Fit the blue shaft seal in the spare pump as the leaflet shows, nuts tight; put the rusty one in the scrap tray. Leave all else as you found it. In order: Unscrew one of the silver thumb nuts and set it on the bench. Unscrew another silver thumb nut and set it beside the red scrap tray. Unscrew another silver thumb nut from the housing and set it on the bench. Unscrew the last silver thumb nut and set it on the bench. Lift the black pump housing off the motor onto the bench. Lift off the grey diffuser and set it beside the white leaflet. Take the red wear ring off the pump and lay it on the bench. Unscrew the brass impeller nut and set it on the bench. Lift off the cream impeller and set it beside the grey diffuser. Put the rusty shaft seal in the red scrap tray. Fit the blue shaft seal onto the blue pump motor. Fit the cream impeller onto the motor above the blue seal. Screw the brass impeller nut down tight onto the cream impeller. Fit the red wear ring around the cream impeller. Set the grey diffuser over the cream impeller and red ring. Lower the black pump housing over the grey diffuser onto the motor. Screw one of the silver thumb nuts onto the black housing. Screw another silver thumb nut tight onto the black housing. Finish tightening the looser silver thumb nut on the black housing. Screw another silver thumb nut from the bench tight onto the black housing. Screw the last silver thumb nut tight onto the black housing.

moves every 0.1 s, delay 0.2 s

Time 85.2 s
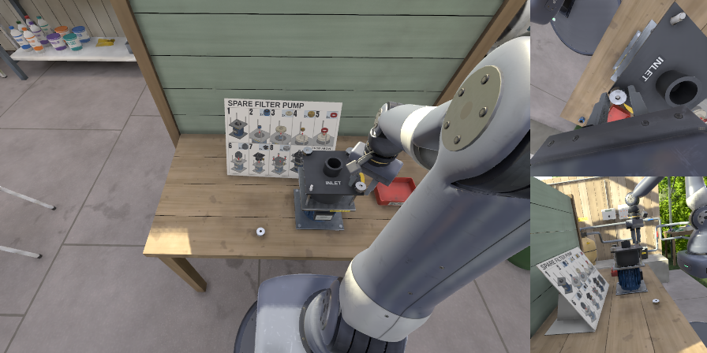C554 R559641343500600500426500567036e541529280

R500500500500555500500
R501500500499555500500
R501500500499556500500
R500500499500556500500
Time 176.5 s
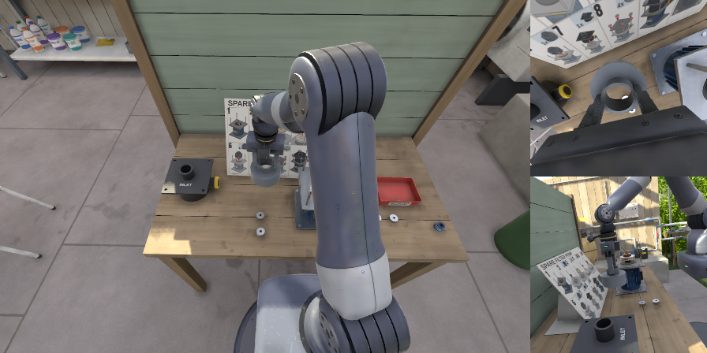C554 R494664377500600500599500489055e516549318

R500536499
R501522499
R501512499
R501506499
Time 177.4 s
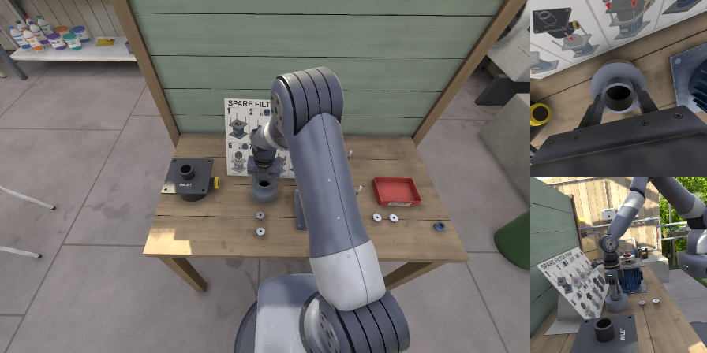C554 R493689378500600500599500490055e511563330

R501499499500500500522
hold
hold
hold
hold
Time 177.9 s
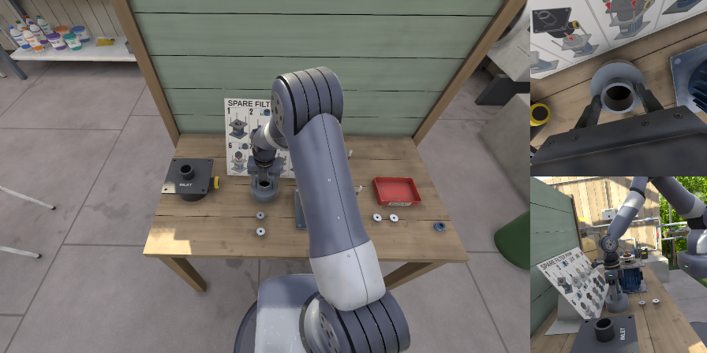C554 R493689378500600500599500490069e511563330

hold
R500497499
R500488499
R501476499500500500486
R505462498500504500500
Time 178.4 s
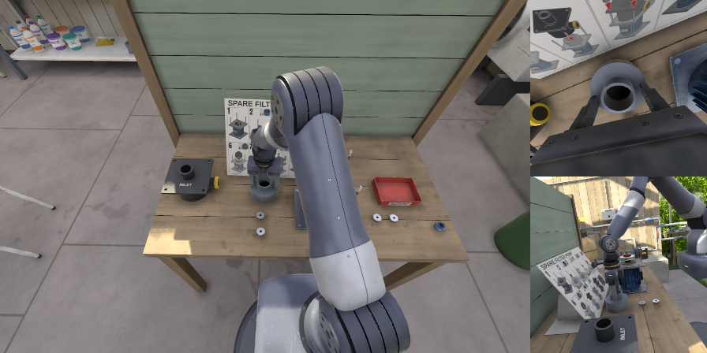C554 R493689378500600500599500490077e511562329

R509450496500508500500
R516446493500511500500
R523446491500513500500
R530449488500515500500
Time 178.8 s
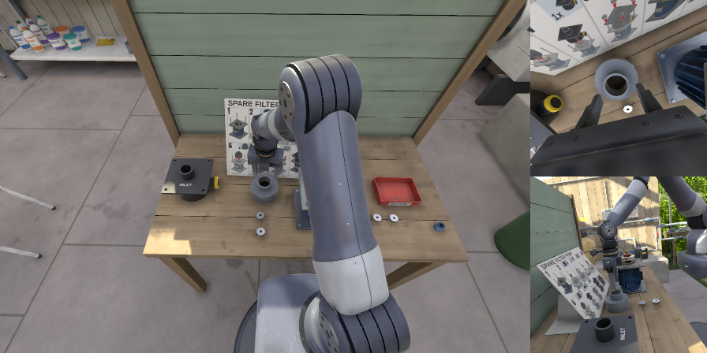C554 R495673377500600500599500484063e514553322

R535452486500516500500
R539456485500517500500
R542460484500517500500
R545465483499516500500
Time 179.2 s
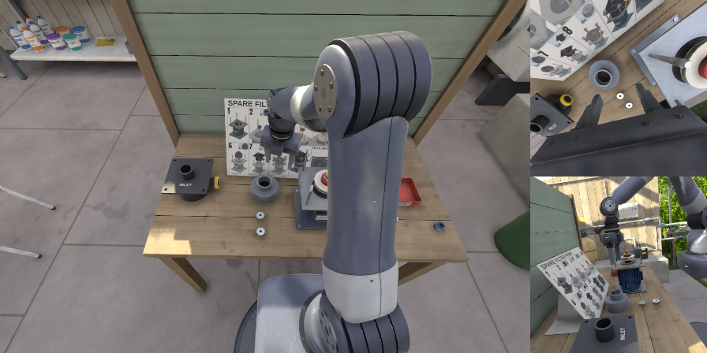C554 R507651373500600500593500463063e524540307

R548468481499516500500
R548477481500514500500
R546488482500512499500
R536504486500509499500
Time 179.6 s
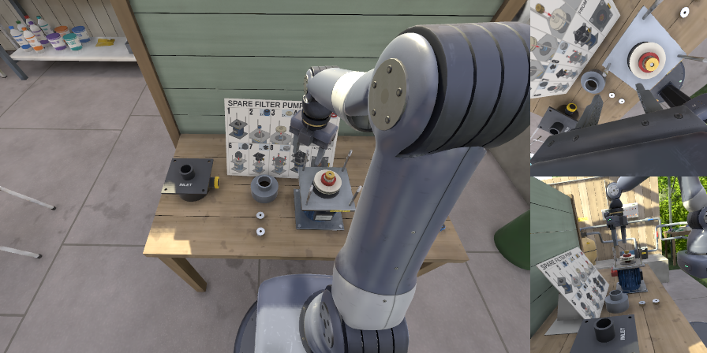C554 R527634365499600500580501440063e533532293

R523521492500506499500
R511537496
R503545499
R500538500500500500500
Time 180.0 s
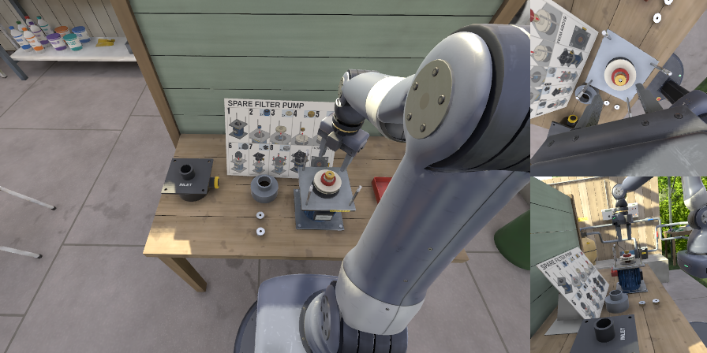C554 R542636360500600501571501429063e537531289

R500526500
R500515499
R500509499
R500504500
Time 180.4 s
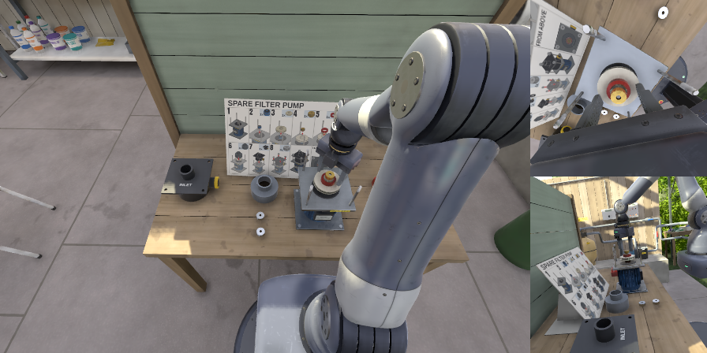C554 R543652360500600500570500429063e538535298

hold
hold
R501499499
hold
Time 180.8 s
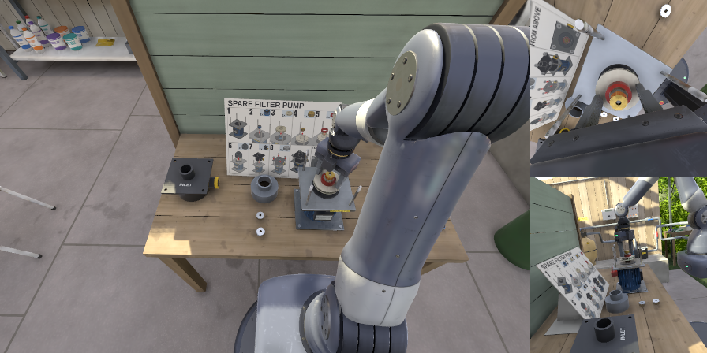C554 R543654360500600500570500429063e539535300

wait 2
R500500499500500500492
R500500499500500500460
R500500499500500500460
R500500500500500500460
R500500500500500500490
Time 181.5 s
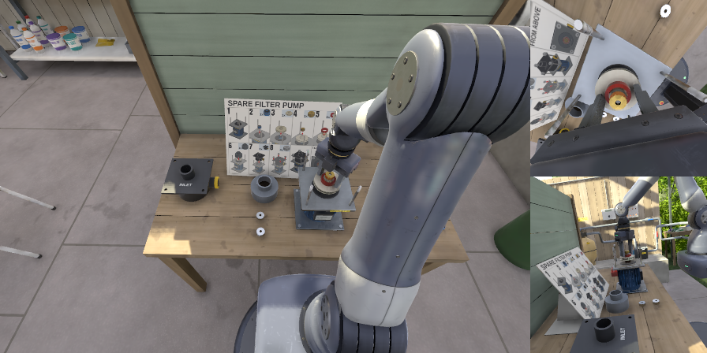C554 R543654360500600500570500429049e539535300

R500500499500500500490
R500500499500500500490
R500499499
R501493500
R501486500
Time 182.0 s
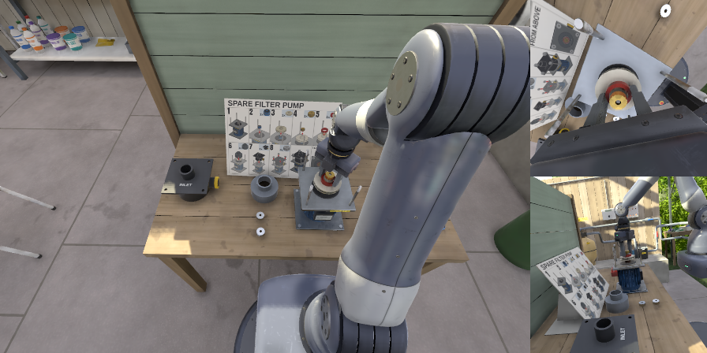C554 R543654360500600500570500429043e538535300

R500474499
R500462499
R501453499
R505450498500502500500
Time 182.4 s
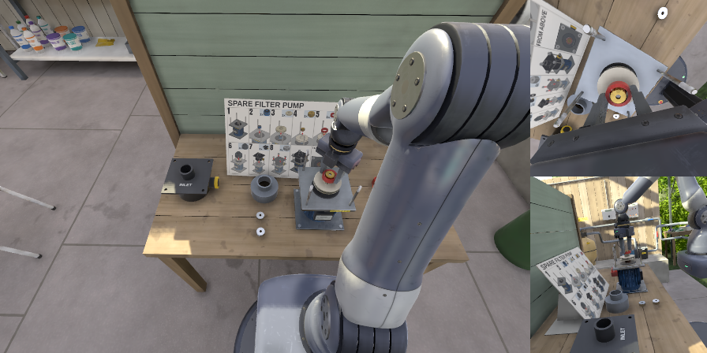C554 R543648360500600500570500429043e538533296

R515456492499504500500
R527471486499505500500
R540487481500506500500
R547503476500508500500
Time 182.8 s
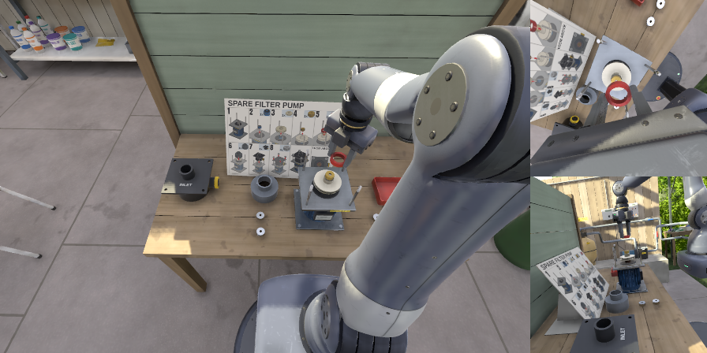C554 R546628358500600500568500427043e538529283

R549516475500509500500
R546524476500509499500
R543531478500510499500
R540536480500510499500
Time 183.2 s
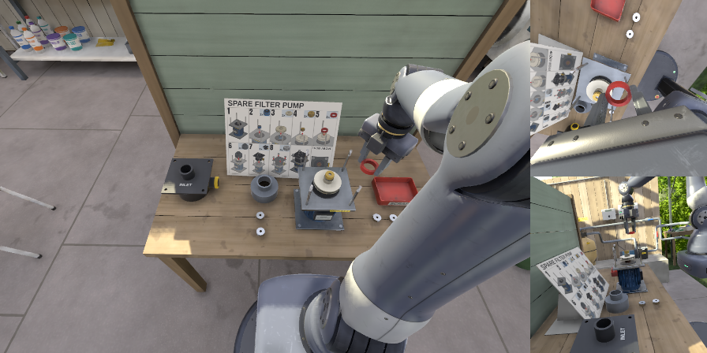C554 R565627349499600500559501420043e541528278

R536541482500510499500
R533546483500510499500
R529549485500511500500
R525551487500511500500
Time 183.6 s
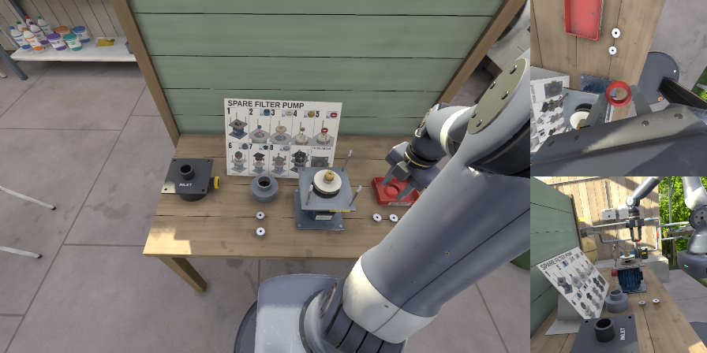C554 R583643340500600500547500412043e549531284

R521552490499510499500
R517554491499509499500
R513556493500508499500
R510556494501508499500
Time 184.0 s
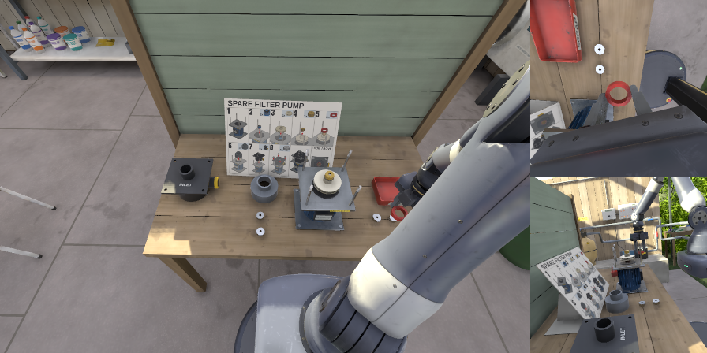C554 R595665335499600500532500405043e564538296

R507553496501507499500
R504548498500505500500
R501535499500503500500
R500520500
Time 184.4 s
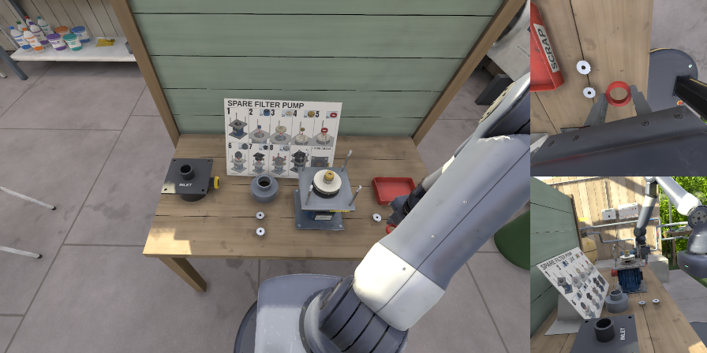C554 R600690332500600500520500402043e578553308

R499510500
R499506500
hold
hold
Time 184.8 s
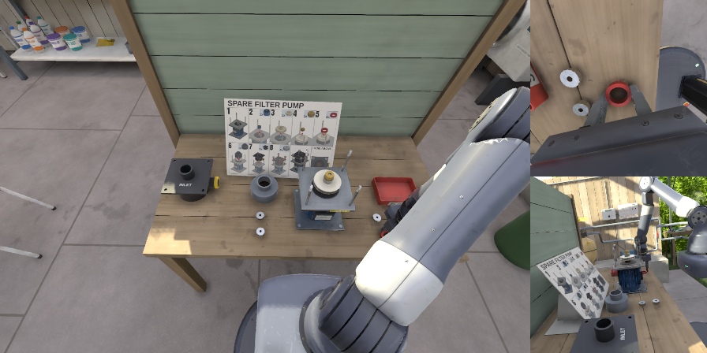C554 R600701332500600500518500402043e584561314

R500500499
R500499499500500500520
hold
hold
hold
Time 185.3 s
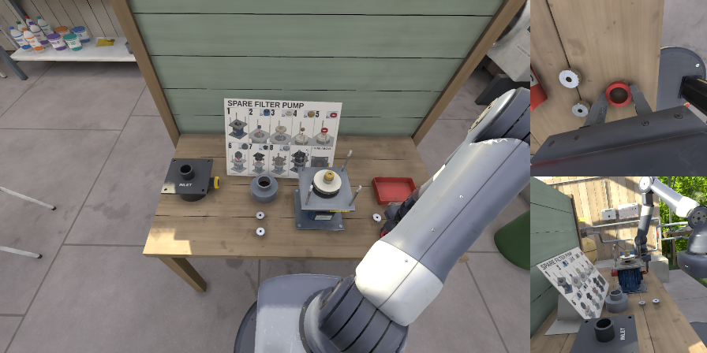C554 R600702332500600500518500402047e584562314

R500498500500500500481
R500489500500501500500
R499477500
R497461500500503500500
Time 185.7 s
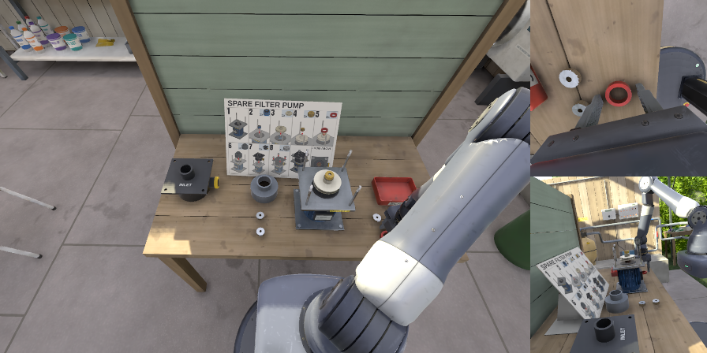C554 R600701332500600500518500402062e584561314

R496449501500506500500
R493444504500508500500
R488443505500508500500
R483442508500509500500
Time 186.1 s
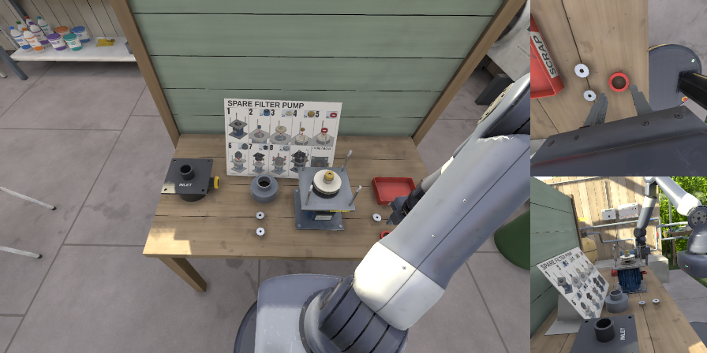C554 R599685332500600500512500401044e576549306

R480445510500510501500
R476448512500510501500
R472450514499511500500
R467454517499511500500
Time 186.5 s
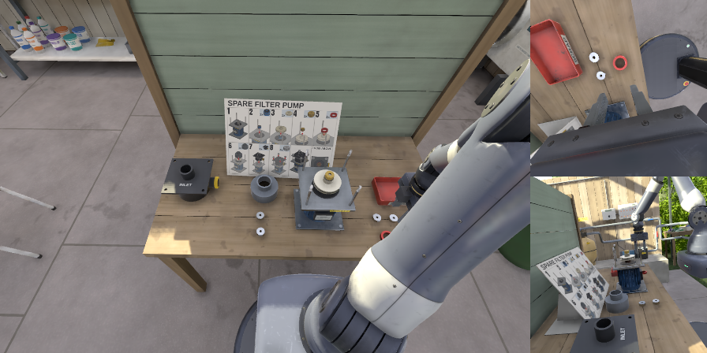C554 R592660336500600500498500400044e559536293

R462458519500511500500
R459464521500511501500
R456470523500510501500
R451478525500510501500
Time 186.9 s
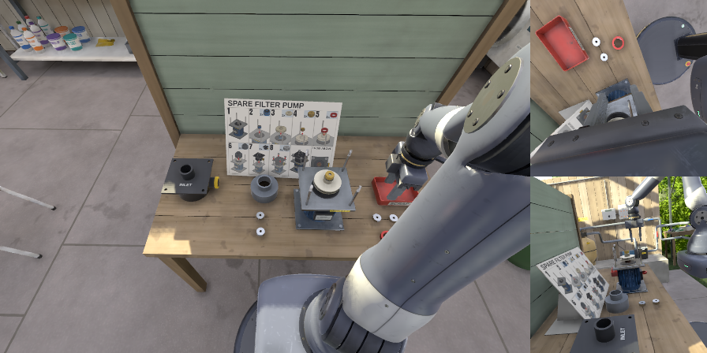C554 R578639343501600500481500402044e546530282

R449487526500509500500
R453503524500508500500
R458518522500507501500
R473533514500505501500
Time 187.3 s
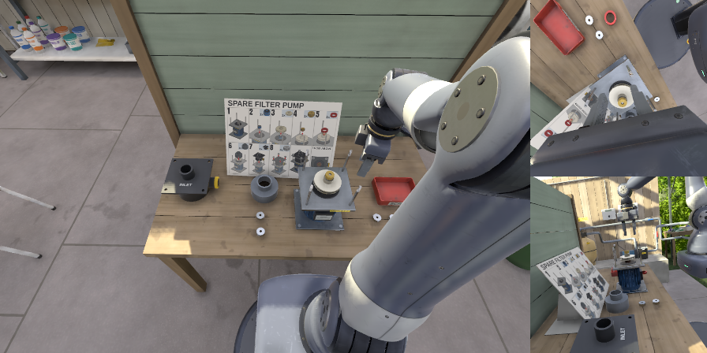C554 R557629353501600500467500406044e540529281

R487542507500504501500
R496537502
R500526500
R501516499501500500500
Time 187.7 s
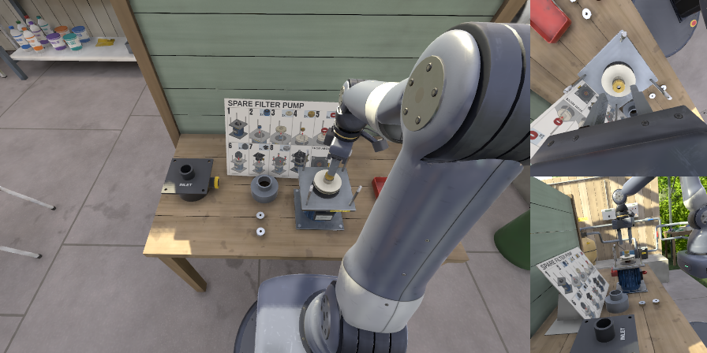C554 R543641360500600499459499409044e538532292

R501509499
R500505499
hold
hold
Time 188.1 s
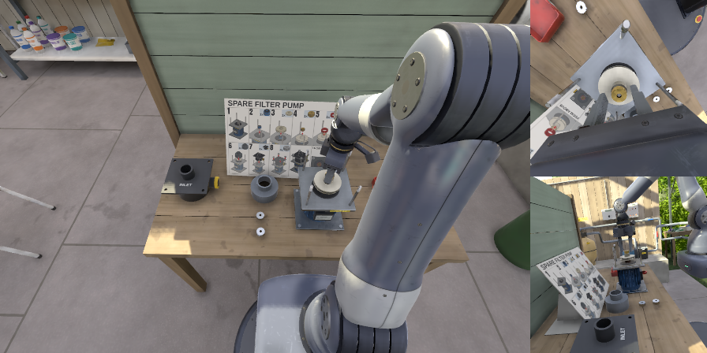C554 R543650360500600500458500409044e538534297

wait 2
R500499500500500500492
R499499500500500500460
R499500500500500500461
hold
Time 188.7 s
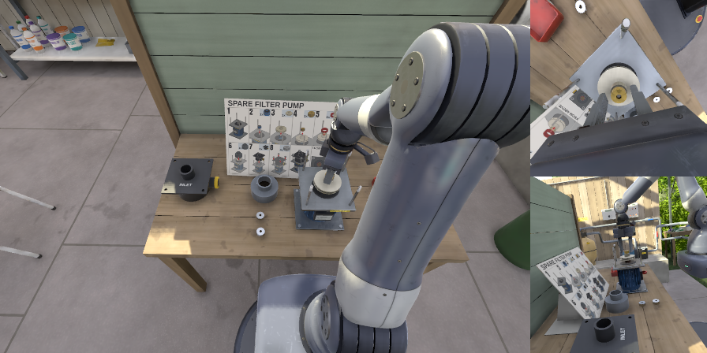C554 R543650360500600500458500409039e538534297

R501500500
R501500500500498500500
R501500500500491500500
R501500500500481500500
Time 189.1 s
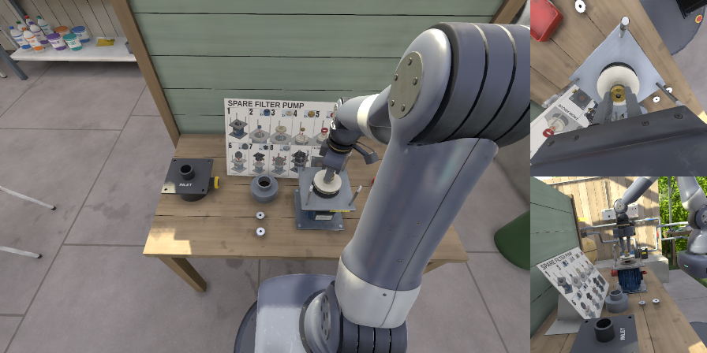C554 R543650360500600500458500409024e538534298

R501500500500464500500
R501500500500449501500
R501500501500443501500
R501500501501440501500
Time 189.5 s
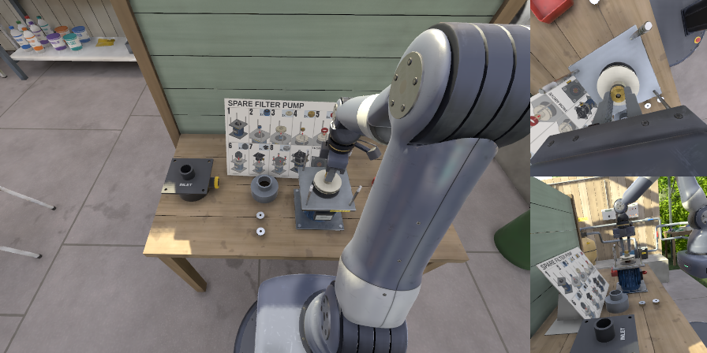C554 R543650360500600500488500401023e538534298

R501500501501441501500
R501500502501440501500
R501500502501441501500
R500500502501441501500
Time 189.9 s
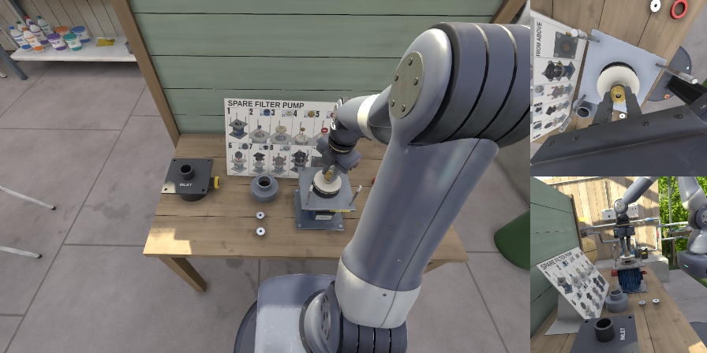C554 R543650360500600500569500427023e538534298

R500500502501440501500
R500500502501440501500
R499500502501441501500
R499500502501440501500
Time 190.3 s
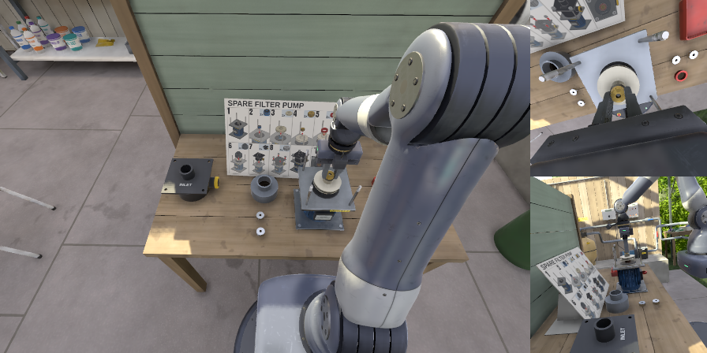C554 R543650360501600499600500509023e538534298

R499500502501440502500
R498500502500441502500
R498500502500442502500
R498500501500441502500
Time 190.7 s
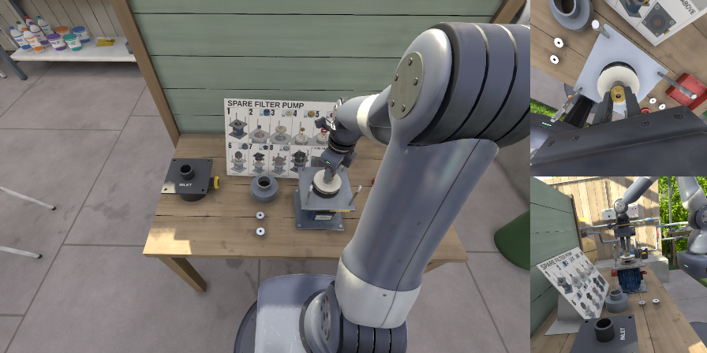C554 R543650360501600500555500583023e538534297

R498500501500440502500
R498500501500440501500
R498500500500441501500
R498500500500443501500
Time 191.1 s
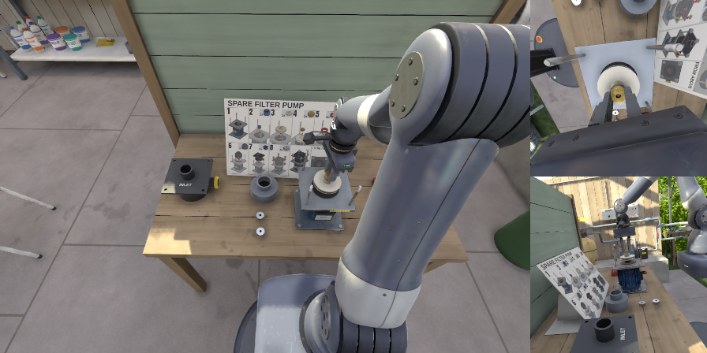C554 R543650360501600500471500596023e538534297

R498500500500457501500
R498500500500473501500
R499500499500486501500
hold
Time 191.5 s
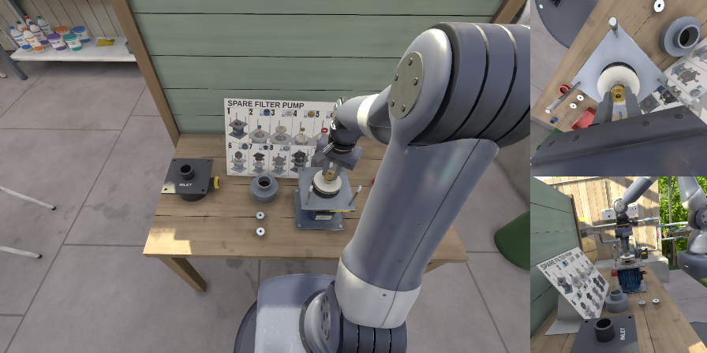C554 R543650360501600500411501546023e538534297

hold
R499500499500510501511
R499500499500522501500
R499500499500538501500
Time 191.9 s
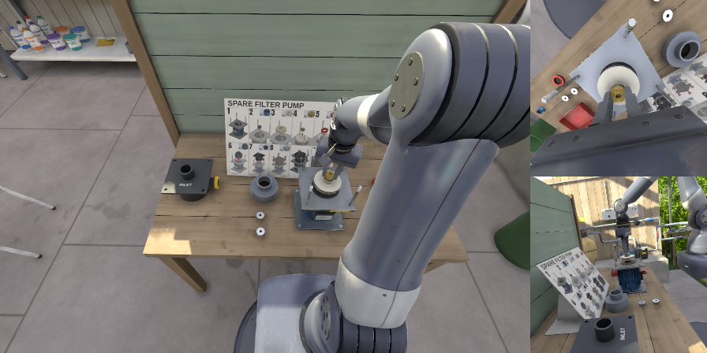C554 R543650360501600500406501535023e538534297

R500500500500552501500
R500499500500557500500
R500499499499558500500
R500500499499559500500
